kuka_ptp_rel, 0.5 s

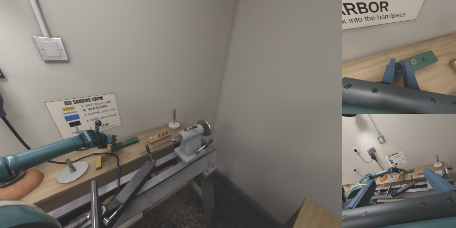R joints 78 43 1 120 -70 88 28, 312 -166 543, 38 90 -20, 89 -41 -18, 110. L joints 19 79 -32 97 -141 42 53, 530 537 74, 72 26 -64, 33 -94 -1, 19. Torso joints 502. Base. Head 18 26. Camera 116 29 512, 86 28 -43, 31 -95 0

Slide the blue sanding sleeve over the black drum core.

R: PTP_REL {A1 0.06, A2 0.04, A3 0.04, A4 0.07, A5 0.05, A6 0.00, A7 0.09}
L: PTP_REL {A1 -0.85, A2 0.46, A3 -0.19, A4 -0.22, A5 -0.06, A6 -1.71, A7 0.16}
L: GRIP(0.0)
